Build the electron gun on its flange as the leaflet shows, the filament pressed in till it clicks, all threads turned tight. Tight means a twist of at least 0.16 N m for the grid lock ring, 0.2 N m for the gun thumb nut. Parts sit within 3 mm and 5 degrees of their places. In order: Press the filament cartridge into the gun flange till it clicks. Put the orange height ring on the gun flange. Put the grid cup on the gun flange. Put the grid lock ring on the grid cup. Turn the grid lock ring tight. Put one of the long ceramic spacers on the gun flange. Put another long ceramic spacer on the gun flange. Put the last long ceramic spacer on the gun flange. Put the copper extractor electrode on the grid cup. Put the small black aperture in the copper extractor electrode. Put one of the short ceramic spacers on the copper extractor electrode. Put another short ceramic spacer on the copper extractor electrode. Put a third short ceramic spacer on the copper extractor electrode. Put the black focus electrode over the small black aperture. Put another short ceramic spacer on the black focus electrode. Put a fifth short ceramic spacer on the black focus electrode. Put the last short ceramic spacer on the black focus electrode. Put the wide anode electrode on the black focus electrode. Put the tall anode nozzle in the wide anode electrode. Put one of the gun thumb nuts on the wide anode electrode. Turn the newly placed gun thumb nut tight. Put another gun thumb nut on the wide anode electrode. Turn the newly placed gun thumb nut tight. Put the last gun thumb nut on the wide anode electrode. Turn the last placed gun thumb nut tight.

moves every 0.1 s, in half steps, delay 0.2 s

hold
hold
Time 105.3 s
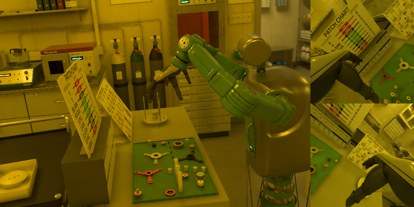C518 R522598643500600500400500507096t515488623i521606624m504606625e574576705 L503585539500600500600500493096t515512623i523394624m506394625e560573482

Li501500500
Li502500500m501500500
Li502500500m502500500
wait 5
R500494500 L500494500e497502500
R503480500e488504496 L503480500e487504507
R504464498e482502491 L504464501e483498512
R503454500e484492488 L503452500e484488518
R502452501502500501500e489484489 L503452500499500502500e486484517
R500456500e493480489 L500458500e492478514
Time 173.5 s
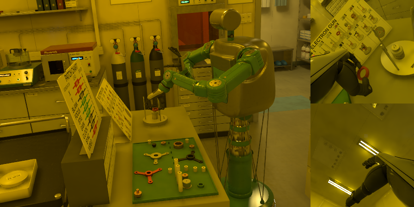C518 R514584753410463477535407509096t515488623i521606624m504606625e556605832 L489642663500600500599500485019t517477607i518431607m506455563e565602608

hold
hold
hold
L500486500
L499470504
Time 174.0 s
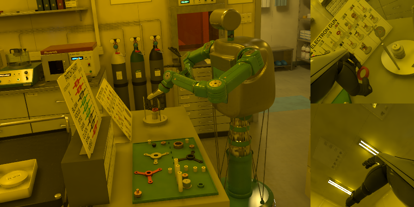C518 R514584753410463477535407509096t515488623i521606624m504606625e556605832 L489642663500600500599500485019t517477607i518431607m506455563e565603608

L497450523500498500500
L497442546500496500500
L497450569500492500500
L494462585500490500500
L494468592500490500500
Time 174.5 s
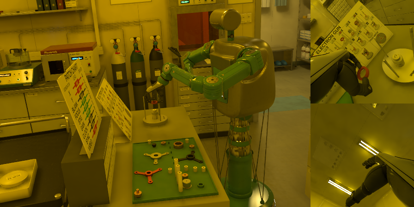C518 R514584753410463477536407509096t515488623i521606624m504606625e556605832 L488629674500600500599500490019t517477607i518431607m506455563e559598613

L495470590500490500500e459474575
L495482580500492500500
L495494568500494500500
L499510540500496500500
L500518516
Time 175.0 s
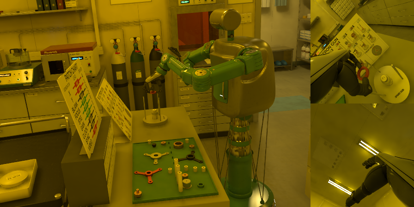C518 R514584753410463477535407509096t515488623i521606624m504606625e556605832 L487624694500600500600500497019t517477607i518431607m506455563e549593632

L499514502
hold
L500500500t502494497i500506498
hold
L500502500
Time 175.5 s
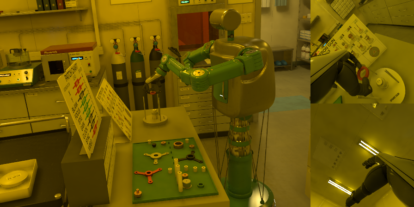C518 R514584753410463477535407509096t515488623i521606624m504606625e556605832 L487627696500600500600500497019t518477607i517431607m506455563e549594634

L500516500500500497500
L501534498501500496500
L501556498
L500574497
L500582500
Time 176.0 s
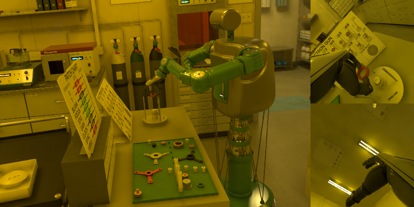C518 R514584753410463477535407509096t515488623i521606624m504606625e556605832 L487634696502600501600498497019t519477607i517431608m506455563e550598634

L498578496e509532502
L497560495t499494498i501507498
L498540496
L498526496501498498500
L498518496
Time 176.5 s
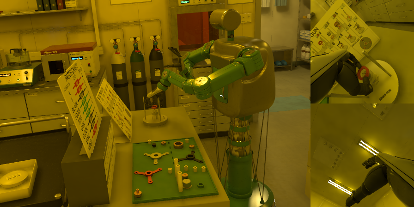C518 R514584753410463477535407509096t515488623i521606624m504606625e556605832 L487651696501600500600499497019t519477607i517431608m506455563e552606634

L498510496
L498508496
hold
hold
L499496494
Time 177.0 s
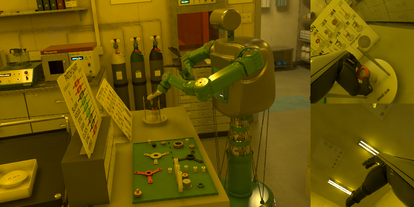C518 R514584753410463477536407509096t515488623i521606624m504606625e556605832 L487653696501600501600499497018t518477607i517431607m506455563e553607634

L499486494
L498476496
L497466498
L497468498
L497476498
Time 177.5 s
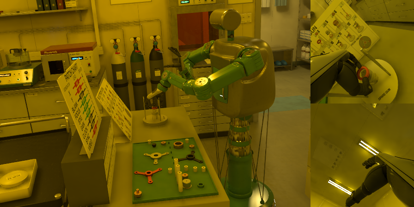C518 R514584753410463477536407509096t515488623i521606624m504606625e556605832 L487648696502600501600498497019t518477607i517432608m506455563e552606634

hold
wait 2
L497498495
L495500493
L495506493
L495510493501498498500
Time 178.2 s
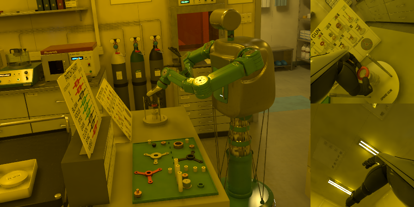C518 R514584753410463477536407509096t515488623i521606624m504606625e556605832 L487647696502600501600498496019t518477607i517432608m506455563e552604634

L495516493
L495516493
L495516493
L495516493
L496518492
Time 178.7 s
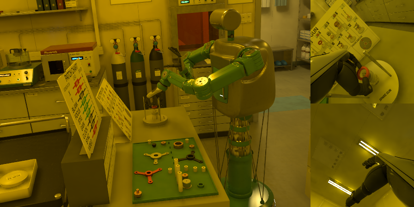C518 R514584753410463477536407509096t515488623i521606624m504606625e556605832 L487650696502600501600498496019t518477607i517432608m506455563e552606634

L496516492
hold
hold
hold
L496494492
L496484492
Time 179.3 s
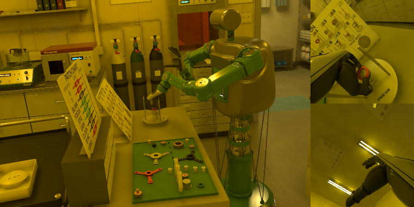C518 R514584753410463477536407509096t515488623i521606624m504606625e556605832 L487652696502600501600498496019t518477607i517432608m506455563e553608634

L495472493e494480495
L495464493
L495468493
L495476493
L495484493
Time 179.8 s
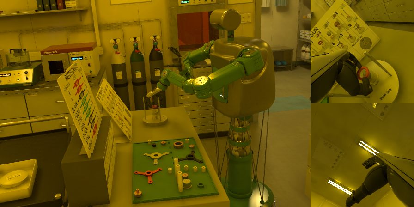C518 R514584753410463477536407509096t515488623i521606624m504606625e556605832 L487647696503600501600497496019t518477607i518432608m506455563e552604634

hold
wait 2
L494496495
L494498495504496501500
L493500492
L493502492504498498500
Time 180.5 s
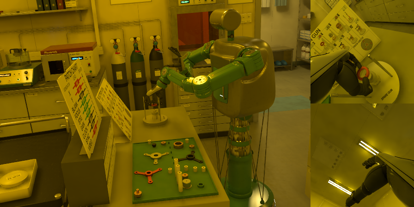C518 R514584753410463477536407509096t515488623i521606624m504606625e556605832 L487646696502600502600498496019t518477607i518432608m506455563e552604633

L493506492
L493510492
L495516491501496498500t499494498
L495518491
L495520491
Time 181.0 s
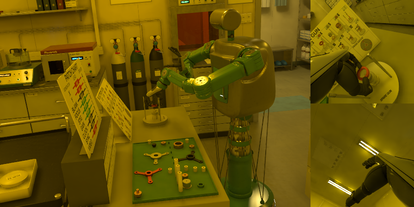C518 R514584753410463477536407509096t515488623i521606624m504606625e556605832 L487648696502600503600498496019t518477607i518432608m506455563e552605633

L495520491
L495520491
L495516491502496497500
L495510491
hold
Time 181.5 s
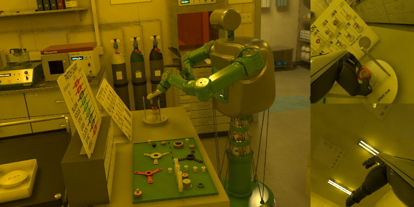C518 R514584753410463477536407509096t515488623i521606624m504606625e556605832 L487652696502600504600498496019t517477607i518432608m506455563e553608633

hold
L495494491
L495484491
L495472491
L493464492
L493468492
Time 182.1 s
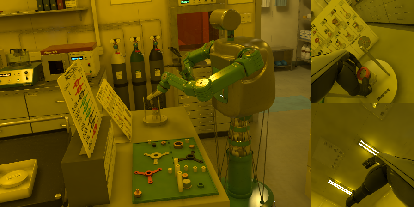C518 R514584753410463477535407509096t515488623i521606624m504606625e556605832 L487651696503600504600497496019t517477607i518432608m506455563e553607633

L493474492
hold
hold
hold
hold
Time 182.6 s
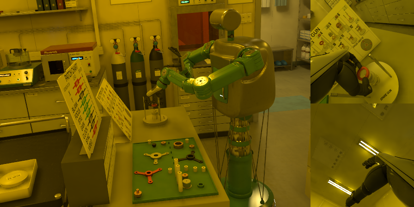C518 R514584753410463477536407509096t515488623i521606624m504606625e556605832 L487646696503600504600497496019t517477607i518432608m506455563e552605633

L492494491503496500500
hold
L492494491504496498500
hold
L490496490504496498500
L490496490504496498500
L489496489504496498500
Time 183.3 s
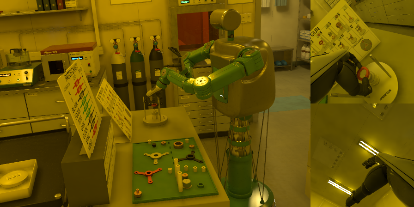C518 R514584753410463477536407509096t515488623i521606624m504606625e556605832 L487646696504600505600496496019t517477607i518432608m506455563e552605633

L489498489504496498500
L490498490504496498500
L490498490505496497500
L490500490
L490506490
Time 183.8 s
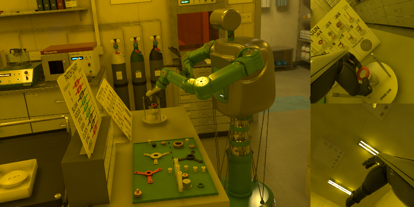C518 R514584753410463477536407509096t515488623i521606624m504606625e556605832 L487646696505600508600495495019t517477607i518432608m506455563e553605632

L491512488
L491518488
L493520489e501500498
L494520488
L494518488
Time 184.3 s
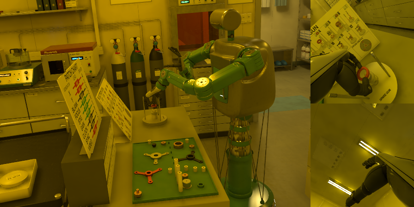C518 R514584753410463477536407509096t515488623i521606624m504606625e556605832 L486648696505599509600496495019t517477607i518432608m506455563e553606632

L494520488
L493518489
hold
Lt501494497
hold
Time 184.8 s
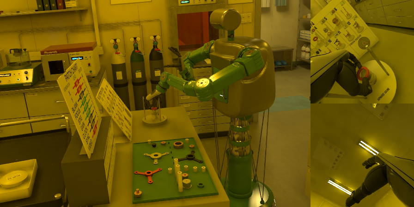C518 R514584753410463477536407509096t515488623i521606624m504606625e556605832 L486652697505599509600495495019t517477607i518432608m506455563e553608632

hold
L494494488
L494484488
L493472489
L493464489
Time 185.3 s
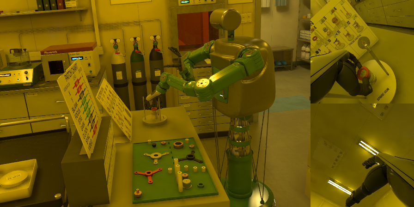C518 R514584753410463477535407509096t515488623i521606624m504606625e556605832 L487652696506599509600495495019t518477607i518432608m506455563e553607632

L493466489
L491474488
hold
hold
hold
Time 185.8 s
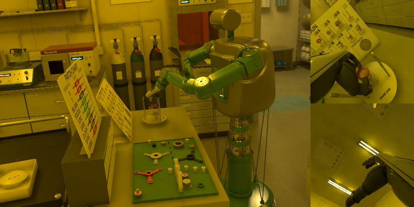C518 R514584753410463477536407509096t515488623i521606624m504606625e556605832 L487646696507599509600494495019t518477607i518432608m506455563e552605632

L492494491
L490496490504494501500
L490500490
L490502490503496502500
L490508490
L490514490
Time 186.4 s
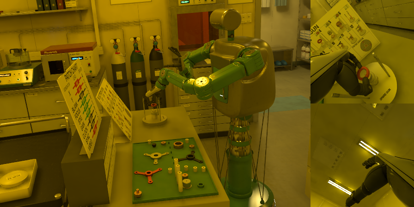C518 R514584753410463477536407509096t515488623i521606624m504606625e556605832 L486646696505599511600496495019t518477607i518432608m506455563e553606632

L491518488
L493518489
L494518488
L494518488
L496516489
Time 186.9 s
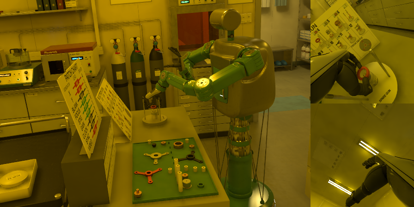C518 R514584753410463477536407509096t515488623i521606624m504606625e556605832 L486650697504599511600496495019t518477607i518432608m506455563e553607632

L496514489
L496510489
hold
hold
L496502489502498497500
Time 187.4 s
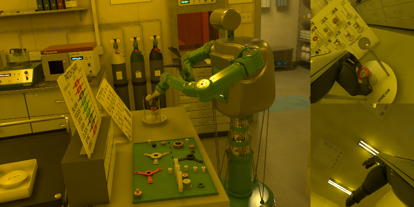C518 R514584753410463477536407509096t515488623i521606624m504606625e556605832 L486652696504599511600496495018t518477607i518432608m506455563e554609632

L497498488502502497500
L497496488501504498500
L496494489501504498500
L497490490501506498500
L496482492503508500500
L496452492503506500500e493472487
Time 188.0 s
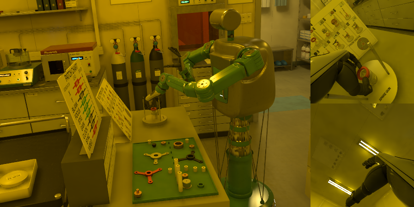C518 R514584753410463477535407509096t515488623i521606624m504606625e556605832 L486652696506599510599495489018t518477607i518432608m506455563e554608631

L495422493e487456490
L495404493500500500500
L497404495500496500500
L497428495500484500500
L500458500500474500500
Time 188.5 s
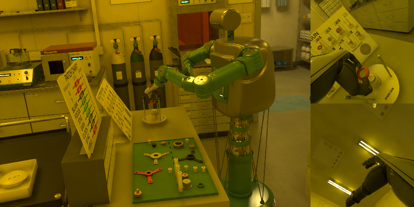C518 R514584753410463477536407509096t515488623i521606624m504606625e556605832 L485636695507599510599495484018t518477607i517431608m506455563e551598629

L502476501500466500500
L502484501500464500500
L500492500500462500500
L500496500500462500500
L502500501498464499500
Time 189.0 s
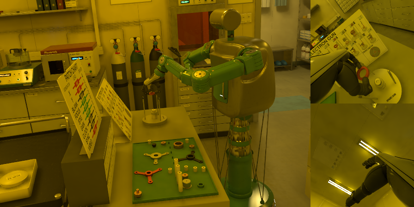C518 R514584753410463477535407509096t515488623i521606624m504606625e556605832 L485627695504599512599495511018t518477607i517431608m506455563e549595633

L502502501498464499500e491490524
L502502501500464500500
L502500501500464500500
L501502498498466499500
L500502500497470500500
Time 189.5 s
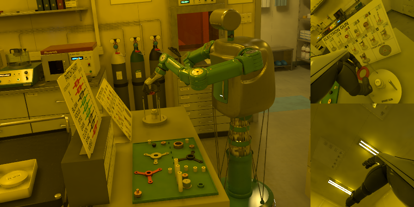C518 R514584753410463477535407509096t515488623i521606624m504606625e556605832 L485627695500599513590495544018t518477607i517431608m506455563e547594640

L502502501497478500500
L500500500500486500500e497488510
hold
hold
hold
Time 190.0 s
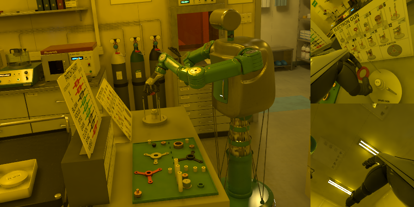C518 R514584753410463477536407509096t515488623i521606624m504606625e556605832 L485627695497599512578495562018t518477607i517431608m506455563e546592644

L504512508500500503500e500496497
L507526513e500498497
L505550509500500503500e502516497
L502574504e507534498
L500586500e511542499
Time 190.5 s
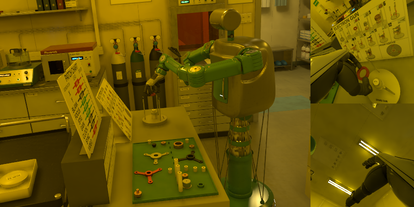C518 R514584753410463477535407509096t515488623i521606624m504606625e556605832 L486631696496599512578496562018t518477607i517431608m506455563e547593644

L501582498e512540501
L501562498t499495498i501507496
L500542500
L500526500
L500516500
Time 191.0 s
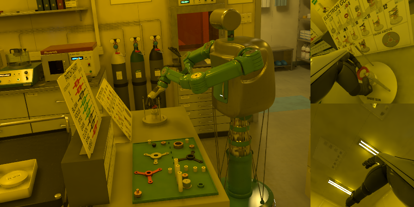C518 R514584753410463477535407509096t515488623i521606624m504606625e556605832 L486650696495599512578496562018t518477607i517431607m506455563e549602645

L500508500
hold
hold
hold
L500504500
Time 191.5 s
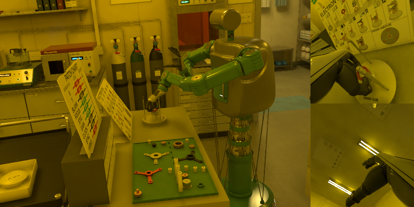C518 R514584753410463477535407509096t515488623i521606624m504606625e556605832 L486654696495599512578496562018t517477607i517432607m506455563e549603645

L500508500
L500510500
L500508500
hold
hold
Lt501496499i501505499
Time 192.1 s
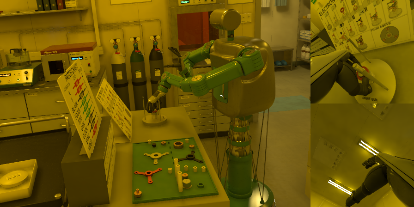C518 R514584753410463477535407509096t515488623i521606624m504606625e556605832 L486655696495599512578496562018t517477607i517431607m506455563e550604645

Lt500499500i500502500
Lt500501500i500499500
L500498500t500502500
L500484500i500498500
L500460500t500503500i500498500
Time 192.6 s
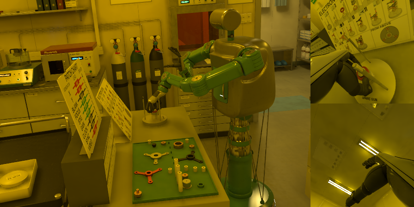C518 R514584753410463477535407509096t515488623i521606624m504606625e556605832 L486655696495599512578496562021t518478607i517430607m506455563e550604645

L500428500t498505500i499495500m500501502
L498404499i499495500m500501506e486450492
L501394493m500502507e486442489
L505396481m500501507e492446481
L513416451t500500499m500500505e499450456
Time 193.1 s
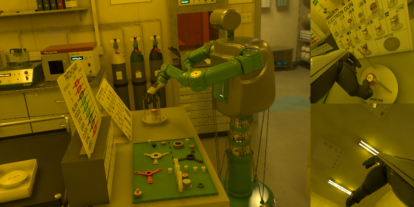C518 R514584753410463477535407509096t515488623i521606624m504606625e556605832 L486636696495599512578496562028t516483607i516424607m506457568e547595643

L521444422498498499500m500499504e510454426
L525482403e521462409
L528508397498496499500e531480405
L529522395497496498500e539500408
L529526395497496498500e545510413
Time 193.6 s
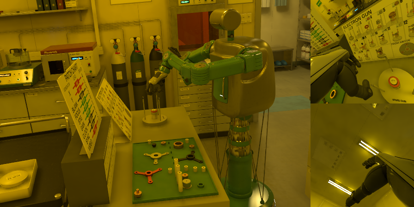C518 R514584753410463477535407509096t515488623i521606624m504606625e556605832 L493625673495599511577497564028t516483606i516424607m506456574e551585623

L527526394e552512418
L526524396497496498500e558512423
L529524395e561510429
L528526397498496499500e566510432
L527528394500496497500
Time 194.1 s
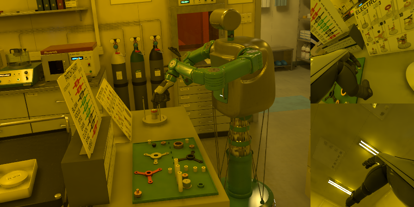C518 R514584753410463477536407509096t515488623i521606624m504606625e556605832 L500631647496600509575498566028t516483606i516424607m506456574e566587602

L527524394497496498500
L529524395
L528524397498498499500
L529526395498496499500
L527526394497496498500
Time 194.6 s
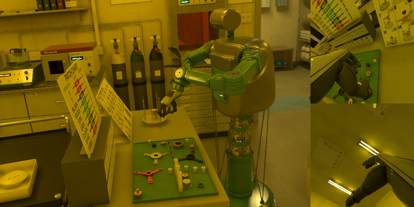C518 R514584753410463477535407509096t515488623i521606624m504606625e556605832 L508638617497600507573497568028t516483606i516424607m506456574e585590587

L527524394496496499500
L528524397497496500500
L529524395498496499500
L529526395498496499500
L526524396497496500500
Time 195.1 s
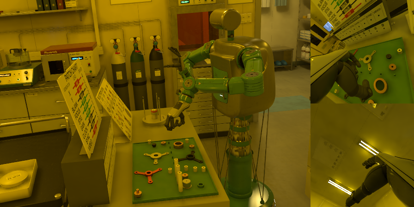C518 R514584753410463477535407509096t515488623i521606624m504606625e556605832 L515644591498600505571498570028t516483606i516424607m506456574e602589580

L529524395e537490491
L529524395498496499500e531490494
L527524394497496498500e525498497
L529526395496496499500e517500498
L529526395
